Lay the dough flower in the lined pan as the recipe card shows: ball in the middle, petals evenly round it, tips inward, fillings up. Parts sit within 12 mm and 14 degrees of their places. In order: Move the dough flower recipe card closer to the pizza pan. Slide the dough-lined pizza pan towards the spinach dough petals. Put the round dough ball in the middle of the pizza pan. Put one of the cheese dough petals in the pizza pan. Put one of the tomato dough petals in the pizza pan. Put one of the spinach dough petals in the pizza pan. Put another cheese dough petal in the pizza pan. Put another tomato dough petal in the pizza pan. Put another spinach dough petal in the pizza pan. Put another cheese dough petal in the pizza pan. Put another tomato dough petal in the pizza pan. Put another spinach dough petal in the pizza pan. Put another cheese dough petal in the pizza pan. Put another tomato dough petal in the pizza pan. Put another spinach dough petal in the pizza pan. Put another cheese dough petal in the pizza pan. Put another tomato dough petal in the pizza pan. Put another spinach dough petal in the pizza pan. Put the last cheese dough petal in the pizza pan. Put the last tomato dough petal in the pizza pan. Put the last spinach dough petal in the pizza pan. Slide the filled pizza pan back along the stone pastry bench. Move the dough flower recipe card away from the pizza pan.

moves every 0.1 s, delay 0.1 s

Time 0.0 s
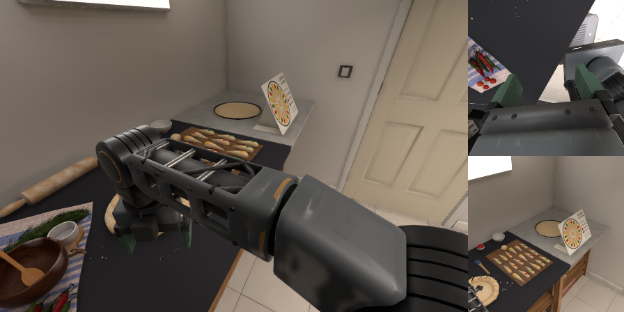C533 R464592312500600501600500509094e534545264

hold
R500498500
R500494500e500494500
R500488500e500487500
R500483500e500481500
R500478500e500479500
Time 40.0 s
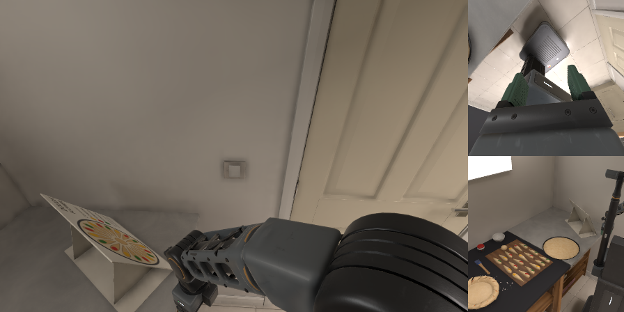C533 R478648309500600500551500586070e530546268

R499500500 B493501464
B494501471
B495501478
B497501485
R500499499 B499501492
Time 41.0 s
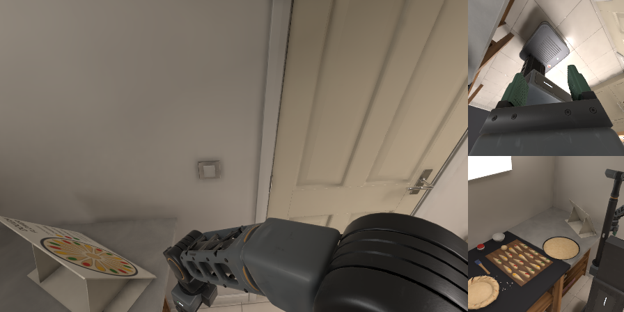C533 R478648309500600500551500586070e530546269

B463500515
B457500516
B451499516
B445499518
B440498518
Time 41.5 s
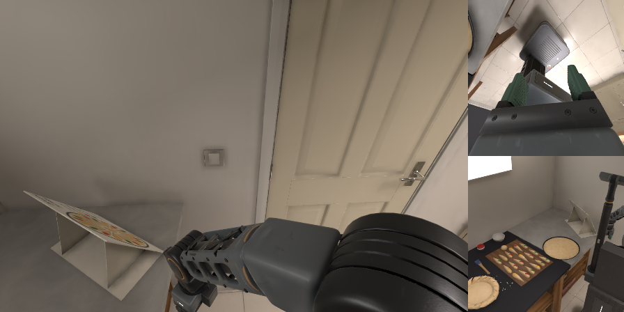C533 R478648309500600500551500586070e530546270

B435498517
B432498517
B428498516
B427498517
B425498516
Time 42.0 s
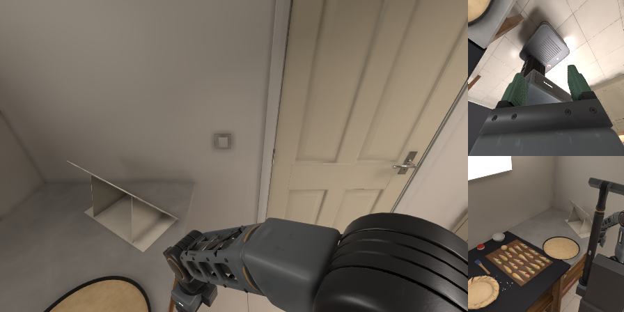C533 R478648309500600500551500586070e530546272

B425498515
B426498514
B426498513
B429498512
B432498512
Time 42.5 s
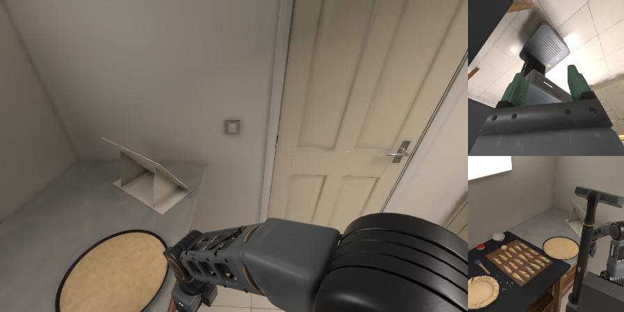C533 R478648309500600500551500586070e530546272

B435498510
B440499508
B445499508
B451499508
B456499508
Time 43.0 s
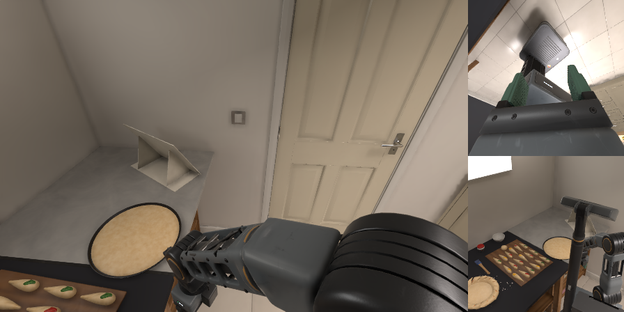C533 R478648309500600500551500586070e530546270

B463499505
B470499504
B477499502
B485499501
B492499501
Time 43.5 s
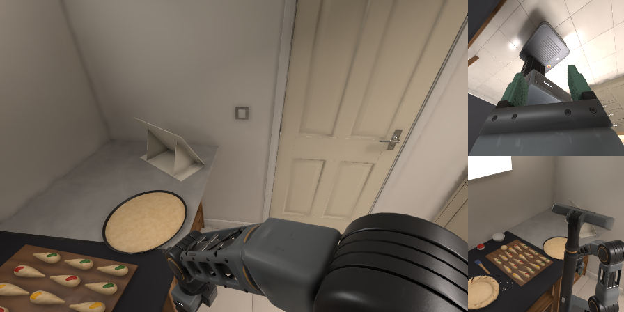C533 R478648309500600500551500586070e530546269

hold
hold
hold
hold
B500500501
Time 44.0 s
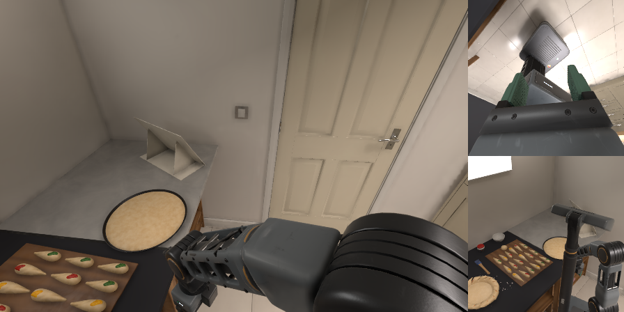C533 R478648309500600500551500586070e530546268

B502500505
B505500513
B508500525
B512500535
B515501544
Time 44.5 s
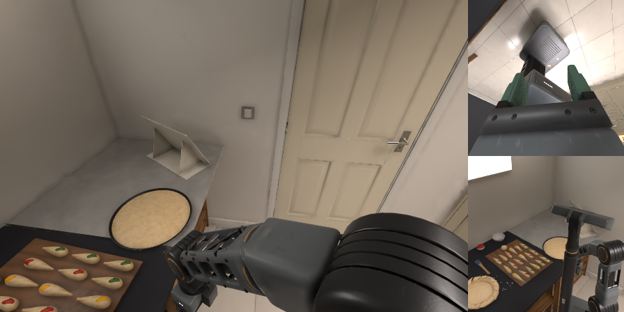C533 R478648309500600500551500586070e531546267

R499500500 B517501552
B520501560
B522502566
B525502573
B527502578
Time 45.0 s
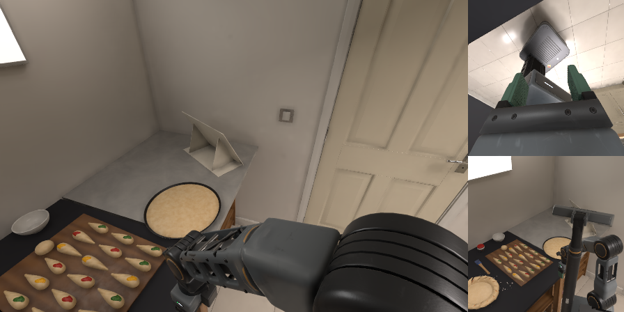C533 R478648309500600500551500586070e531546267

B528502581
B529503586
B530503588
B531503588
B530503587
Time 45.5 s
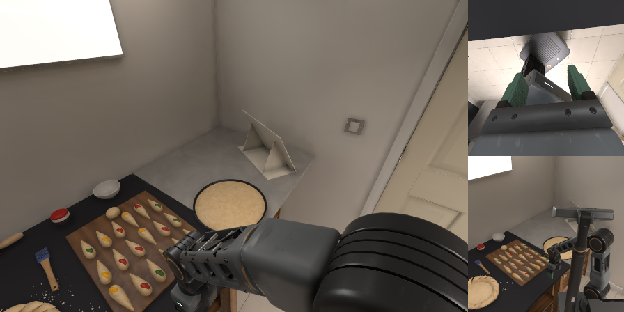C533 R478648309500600500551500586070e531546267

B530503586
B530503585
B529503581
B527503577
B525503571
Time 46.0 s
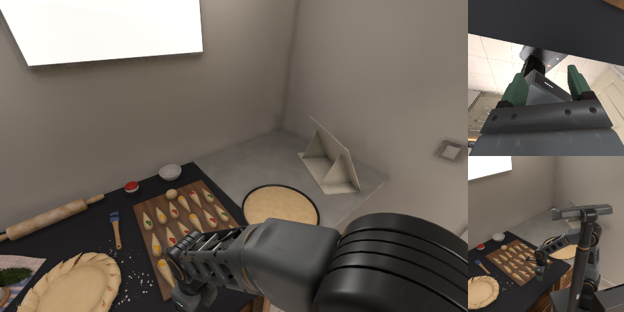C533 R478648309500600500551500586070e531546266

B524503565
B522502557
B519502551
B516502544
B513502537
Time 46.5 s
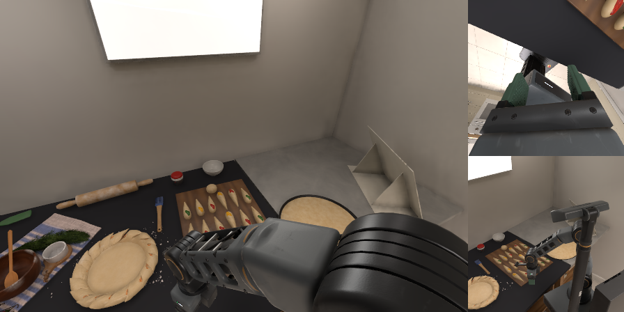C533 R478648309500600500551500586070e531546267

B510501528
R501500500 B507501518
R501500500 B504501511
hold
hold
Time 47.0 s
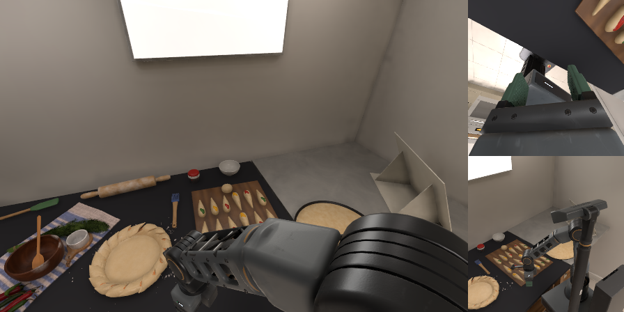C533 R478648309500600500551500586070e530546268

hold
B504500500
B516500499
B528500497
B531500494
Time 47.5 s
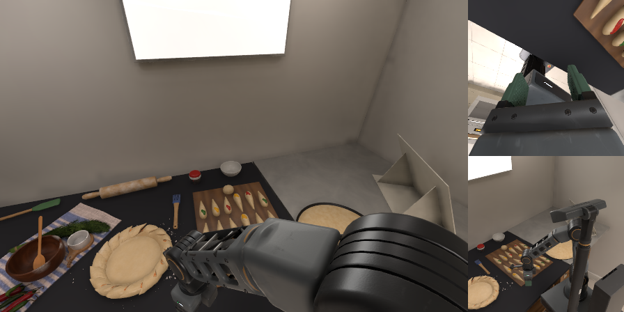C533 R478648310500600500551500586070e530546267

B522500492
hold
hold
hold
hold
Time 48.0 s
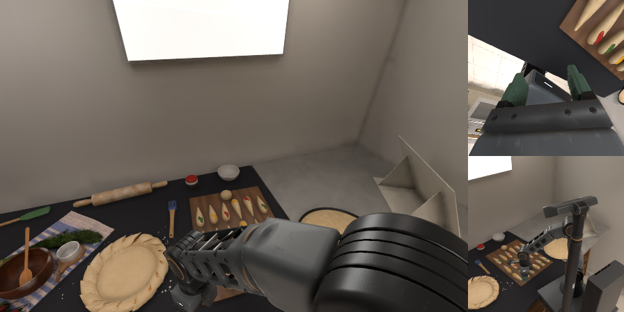C533 R478648309500600500551500586070e530546268

hold
hold
hold
hold
hold
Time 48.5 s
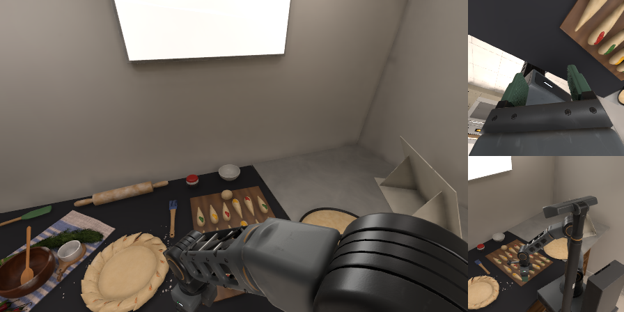C533 R478648309500600500551500586070e530546268

R501501507499497499500
R502503517498492497500
R504505532497486495500
R506507544497481492500
R507509555497477490500
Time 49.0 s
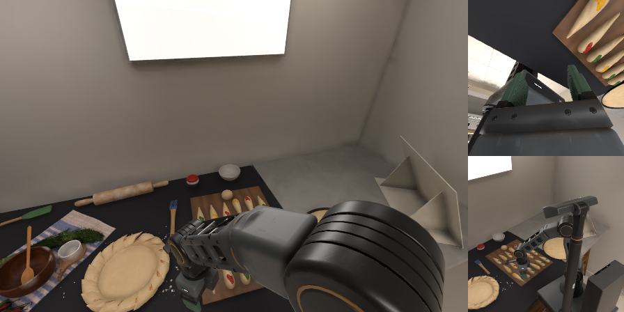C533 R479650319506600497538501593070e526547273

R508510562498474489500
R509511565499472488500
R509511566500472488500
R508510566501472488500
R508510567503472488500
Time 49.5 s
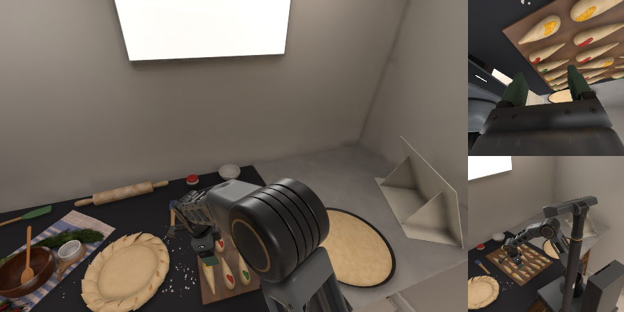C533 R484655351527596502491501600070e514557294

R508510567505472488500
R507510567506472488500
R506510568507472489500
R506510569507471490500
R506509569509471491500
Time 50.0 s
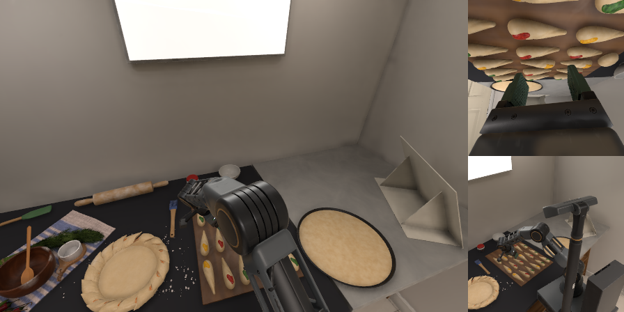C533 R487660387540588526444501583070e507572310

R505509568510472491500
R504509568511472492500
R503509569511471494500
R503508568512472495500
R502507563512473496500
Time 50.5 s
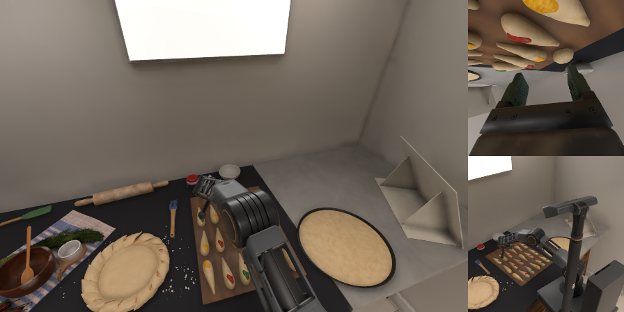C533 R490665422530576558411501545070e508588324

R501507554510477497500
R501505543509482499500
R500503528507488500500
R499500516504492500500
R499499507
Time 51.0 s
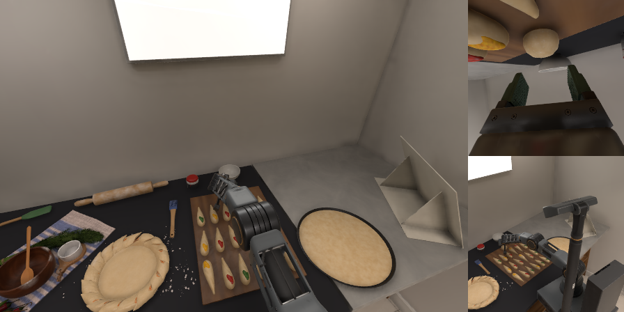C533 R491669444511565575401500515070e513604332

hold
hold
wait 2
R499504500
R499508500
R500515500
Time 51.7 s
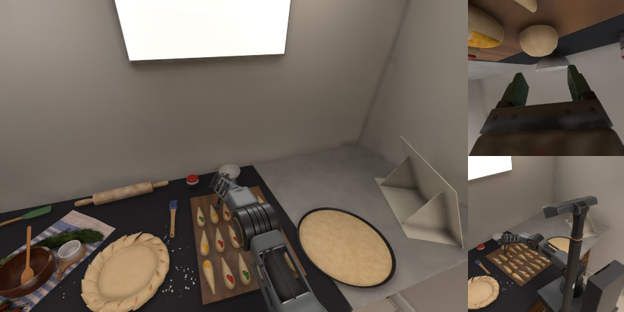C533 R491669445510564576401500513070e513606333

R500520500
R500521500
R500519500
R500512501
R500508500
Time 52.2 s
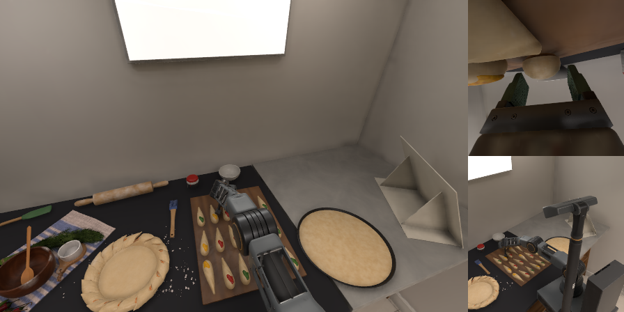C533 R490678445510564576401500513070e513613334

R500503500
hold
R500500500
R500500500501500500476
hold
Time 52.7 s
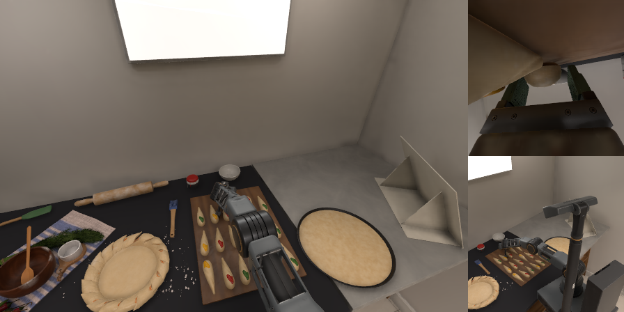C533 R490680445510564576401500513070e513615334

hold
hold
hold
hold
hold
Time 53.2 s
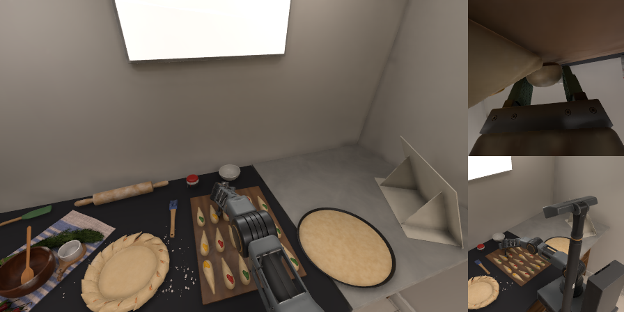C533 R490680445510564576401500513053e513614334

hold
hold
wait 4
R501500500
hold
hold
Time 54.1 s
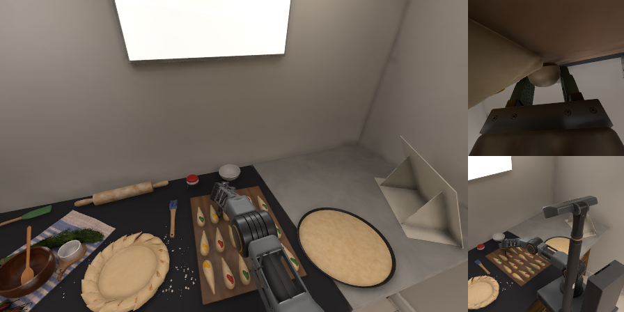C533 R491680445510564576401500513048e513614334

hold
R500493500
R502484499
R508473496500503500500
R518468491500508500500
R535477482499515500500
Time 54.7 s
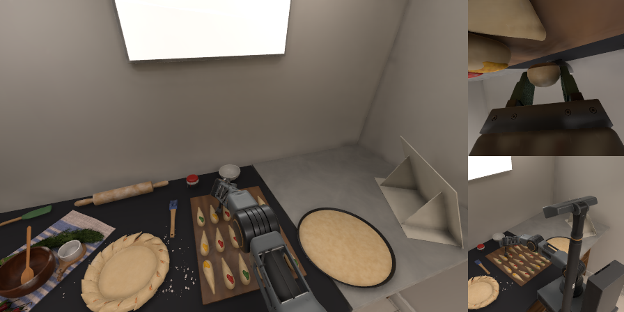C533 R493673444512564576401500516048e513609334

R551491474499522500500
R559498470500525500500
R559499469500526500500
R559500468500526499500
R560501467500526499500
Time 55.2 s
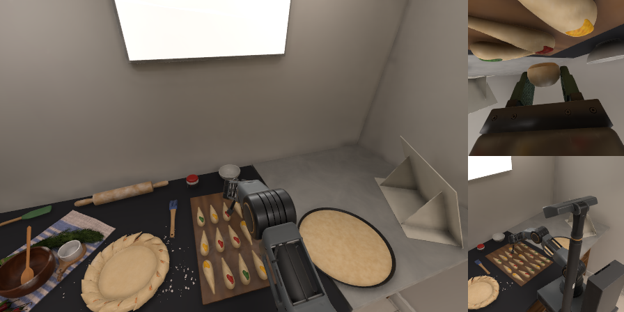C533 R520668431540564565415500553048e519591330

R559500467500526500500
R559500467499526500500
R558500467499526500500
R557500467499526499500
R557500467500526499500
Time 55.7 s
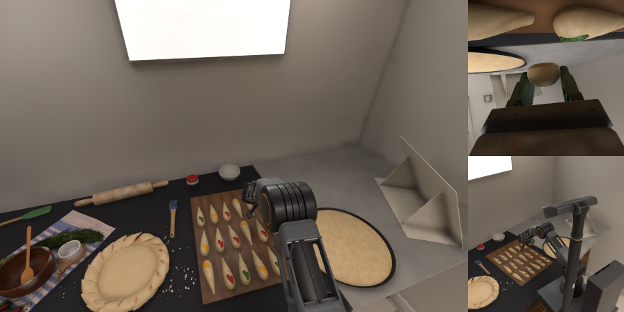C533 R550668414565564541447500585048e528584328

R557500467500526500500
R557500466499526500500
R556500467499526500500
R555501466500526500500
R555501467500526500500
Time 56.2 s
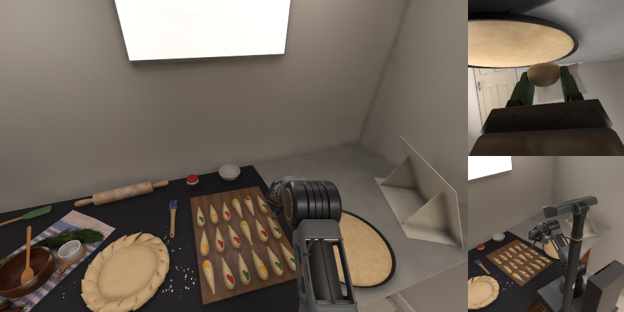C533 R580668397576565507490500600048e539582328

R554500467499525499500
R550500470499524499500
R541500474500520500500
R532500480500515500500
R521499487500510500500
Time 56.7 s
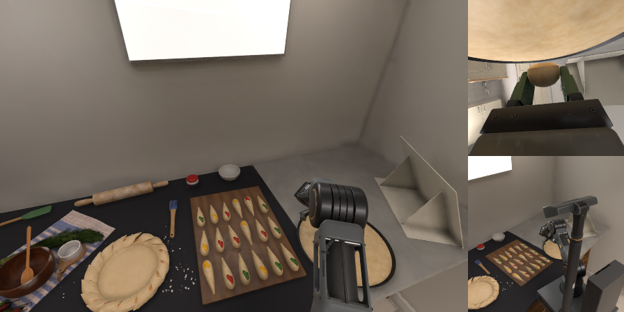C533 R605669381573565476531500595048e553584327

R511499493500506500500
R505499497
hold
hold
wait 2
R501504500
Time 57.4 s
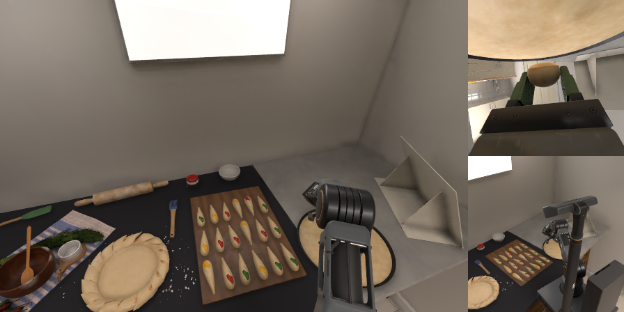C533 R610668378571564471538500593048e557586327

R502509501500500499500
R503516501
R502521501
R502521500
R501518500
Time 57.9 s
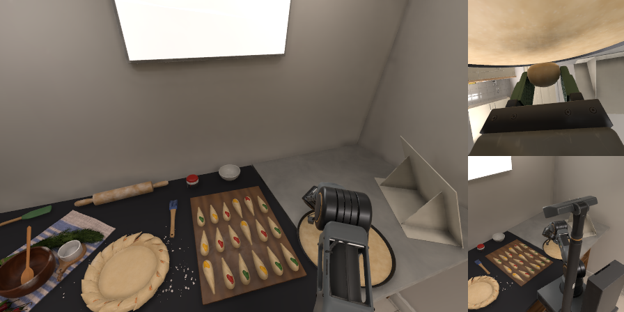C533 R611674379571564471538500593048e558590329

R500513500
R499509500500500500515
hold
R500501500
hold
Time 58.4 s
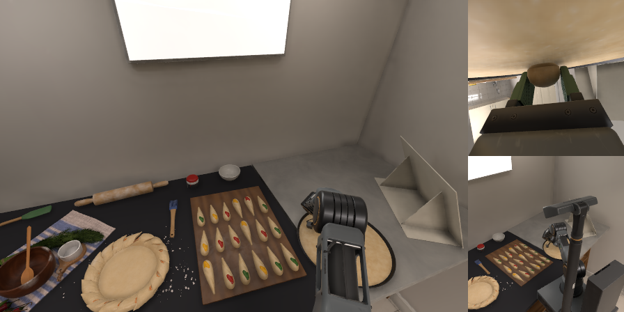C533 R611681379571564471538500592048e559594331

hold
hold
hold
hold
R500492500
R498483500501500501500
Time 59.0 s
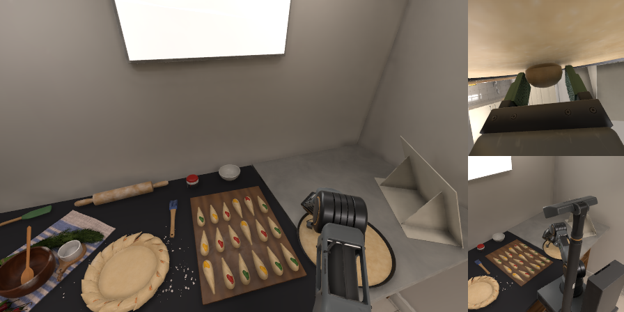C533 R611681379571564471538500593063e559594331

R489473501502503503500
R476471502503506507481
R456481506506511512500
R440494509509515517500
R431502511511517519500
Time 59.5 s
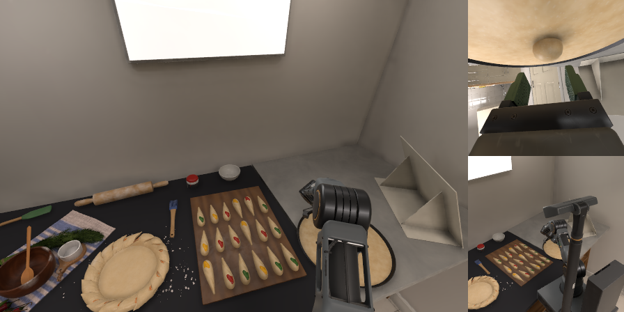C533 R601670380562572469546499589063e555585328

R429504511513518519500
R430504511514518518500
R430503512515518517500
R430503513516518516500
R430503513517518515500
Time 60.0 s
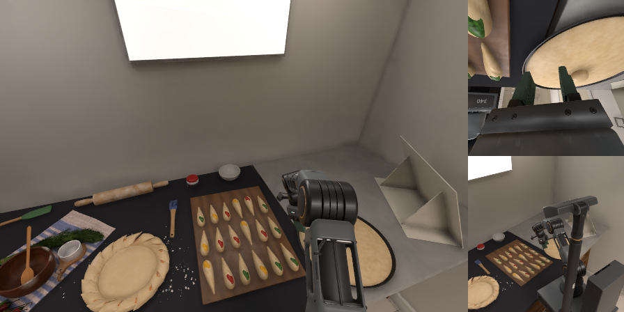C533 R565671386526593475571499571044e545580326

R430503513518518514500
R431502513519517513500
R433501514519517512500
R437501513519517510500
R446501511517514508500
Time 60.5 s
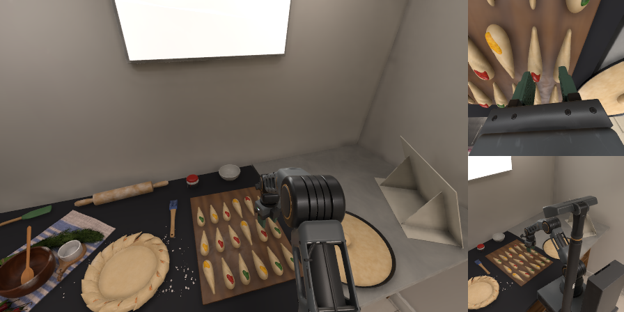C533 R529672392499600503589499545044e535574321

R458501509513511506500
R473501506509507504500
R484501504505504502500
hold
R498500500501501500500
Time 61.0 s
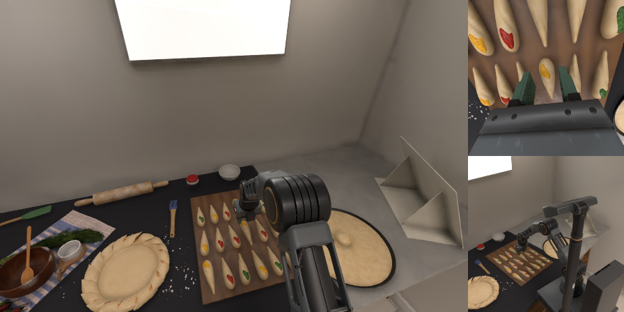C533 R510672396492597524596500529044e527572319

hold
R500500500
hold
hold
hold
R501506500
